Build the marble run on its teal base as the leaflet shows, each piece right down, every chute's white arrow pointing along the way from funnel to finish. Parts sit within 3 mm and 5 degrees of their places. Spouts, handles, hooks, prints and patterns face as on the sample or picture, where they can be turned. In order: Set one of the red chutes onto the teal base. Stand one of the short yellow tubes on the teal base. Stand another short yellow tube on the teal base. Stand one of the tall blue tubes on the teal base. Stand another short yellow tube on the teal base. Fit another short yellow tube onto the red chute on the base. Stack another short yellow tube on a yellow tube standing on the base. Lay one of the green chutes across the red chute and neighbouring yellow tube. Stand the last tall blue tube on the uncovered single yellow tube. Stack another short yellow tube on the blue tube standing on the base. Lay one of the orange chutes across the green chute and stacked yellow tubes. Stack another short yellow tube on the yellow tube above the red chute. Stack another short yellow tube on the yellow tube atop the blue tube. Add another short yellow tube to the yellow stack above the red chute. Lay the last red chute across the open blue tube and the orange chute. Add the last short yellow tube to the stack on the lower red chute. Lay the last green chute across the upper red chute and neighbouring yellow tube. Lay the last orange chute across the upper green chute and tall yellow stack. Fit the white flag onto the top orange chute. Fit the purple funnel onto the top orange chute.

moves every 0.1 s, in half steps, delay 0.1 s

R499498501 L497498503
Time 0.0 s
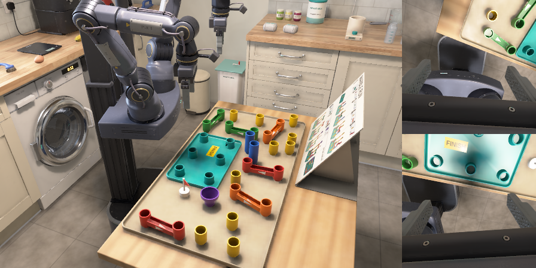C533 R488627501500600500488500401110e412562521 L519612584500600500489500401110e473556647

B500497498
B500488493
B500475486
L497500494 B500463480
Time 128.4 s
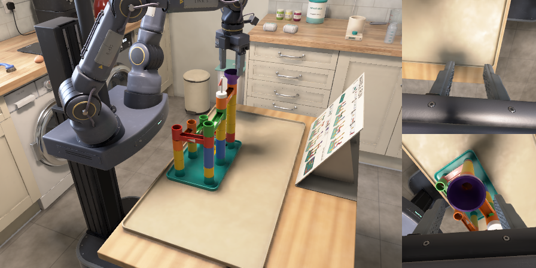C533 R523608511500600500562500422072e448543484 L527623555500600500409500540042e465536594

R421476384
R421492382
R421502382
R421508382
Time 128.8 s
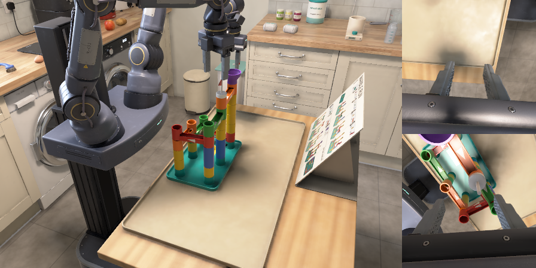C533 R507601487500600500562500422072e431536470 L527623555500600500409500540042e465536594

R421510382
R421510384
R422510385
R424510389
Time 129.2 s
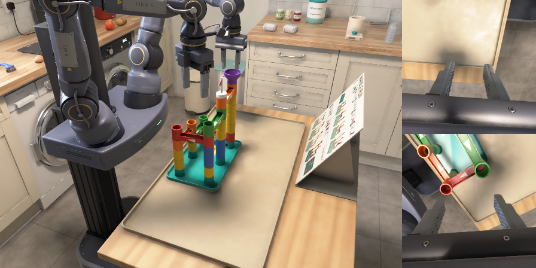C533 R492603463500600500562500422072e414534459 L527623555500600500409500540042e465536594

R428512394
R445518417
R461524445
R480516474
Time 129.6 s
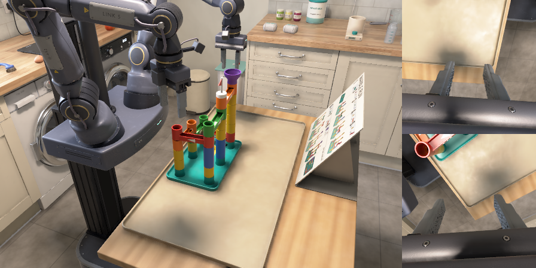C533 R478606441500600500562500422072e402534455 L527623555500600500409500540042e465536594

hold
hold
hold
hold
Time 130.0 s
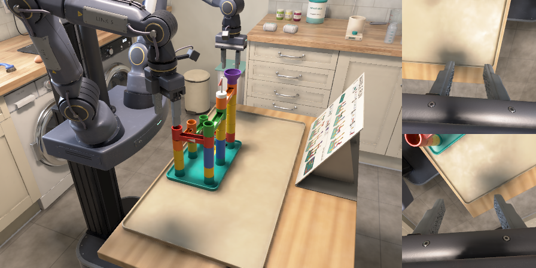C533 R475609438500600500562500422072e400535455 L527623555500600500409500540042e465536594

R500506520500500500460
R502514540500502500460
R503532566500502500460
R504548581500502500460
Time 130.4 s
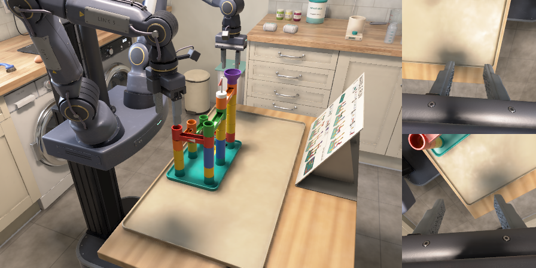C533 R476610440500600500562500422072e400535455 L527623555500600500409500541042e465536594

R503562592500502500466
R505568598
R505568596499502498500
R503564588502504499500
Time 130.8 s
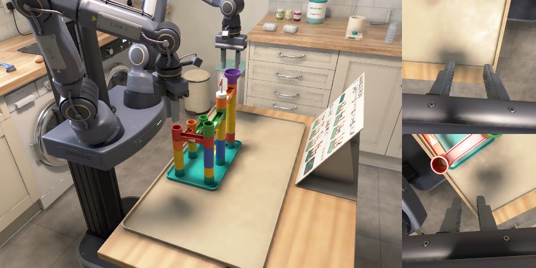C533 R477622460500600500561500421021e404534456 L527623555500600500409500540042e465536594

R502554565e540498522
R501542539
R499524518
R498508505499500498500
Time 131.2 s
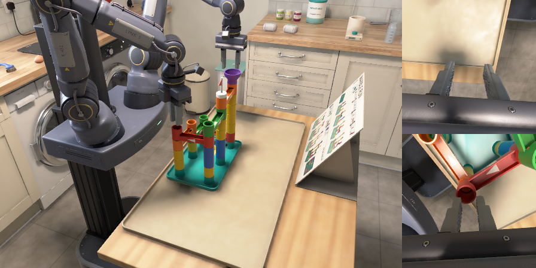C533 R478634473500600500559500419021e413534460 L527623555500600500409500540042e465536594

hold
hold
R497506499
R497514499
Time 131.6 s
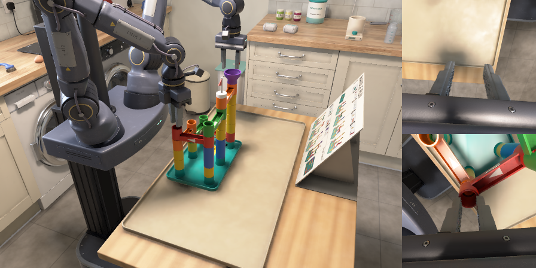C533 R478635474500600500559500420021e413534461 L527623555500600500409500541042e465536594

R497518499
R498516501
R498512501
R498510501
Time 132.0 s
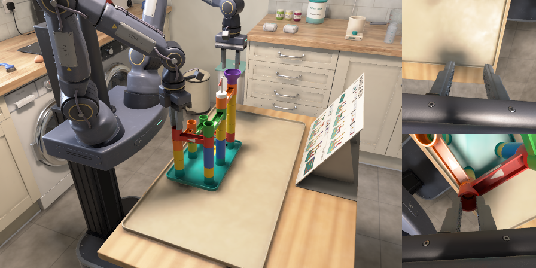C533 R478638474500600500559500419021e415534461 L527623555500600500409500540042e465536594

R498510501
R498514501
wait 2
R497504499
R497494499
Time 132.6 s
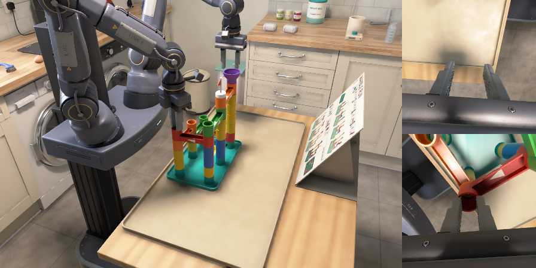C533 R478638474500600500559500420021e416534461 L526623555500600500409500541042e465536594

R497482499
R498468501
R498462501
R498466501
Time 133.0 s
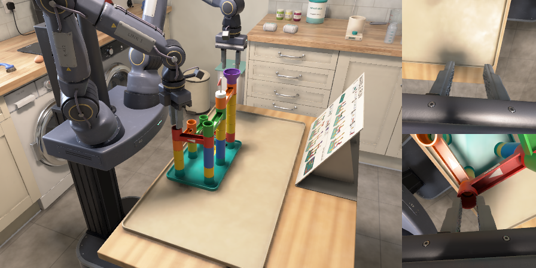C533 R478635474500600500559500420021e414534460 L527623555500600500409500540042e465536594

R498480501
R498492501
hold
hold
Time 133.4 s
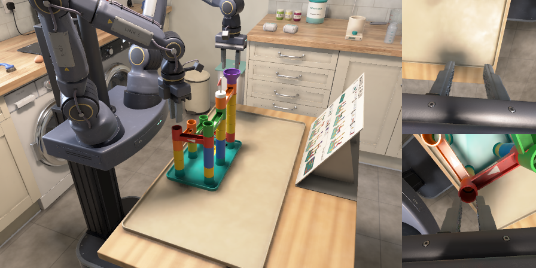C533 R478631474500600500559500420021e411534460 L527623555500600500409500540042e465536594

R495488478500500500528
R495478454
R493474418
R491476393
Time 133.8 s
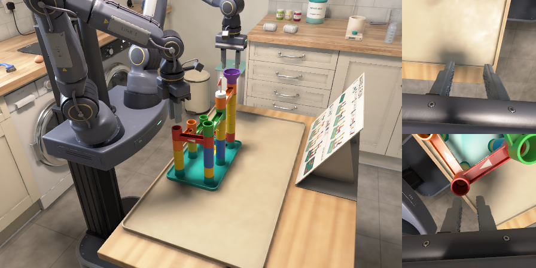C533 R478629470500600500559500419021e409534459 L527623555500600500409500541042e465536594

R489478378
R489482385
R491496404
R492508436
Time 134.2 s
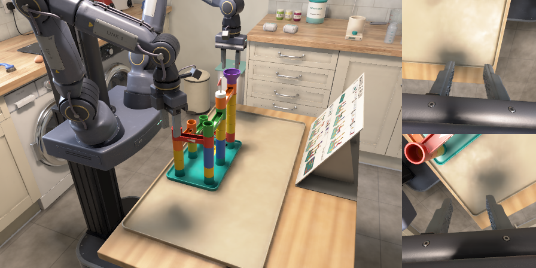C533 R476624447500600500559500420049e405535455 L527623555500600500409500540042e465536594

R495510469
R498504490
hold
hold
hold
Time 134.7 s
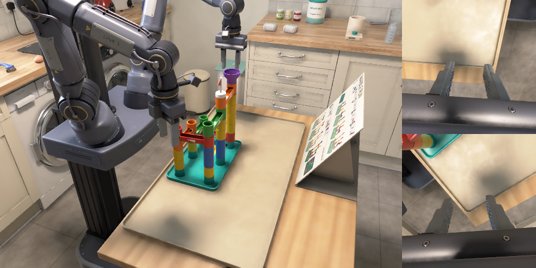C533 R475626438500600500559500420049e406535455 L527623555500600500409500540042e465536594

hold
hold
R499500503
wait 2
R498498501
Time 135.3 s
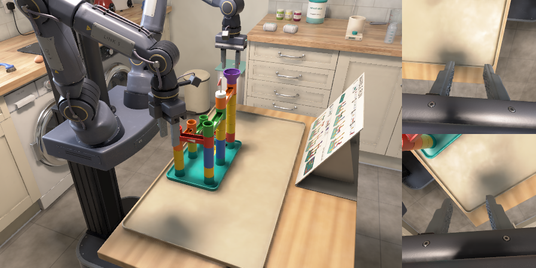C533 R475626438500600500559500420049e406535455 L527623555500600500409500540042e465536594

hold
hold
hold
hold
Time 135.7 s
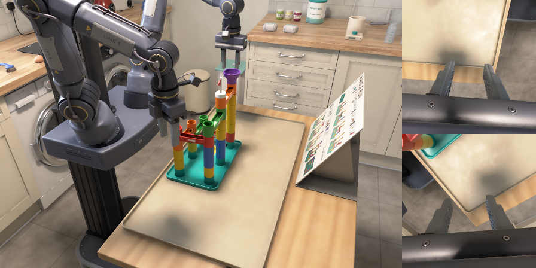C533 R475626438500600500559500420049e406535455 L527623555500600500409500540042e465536594

hold
hold
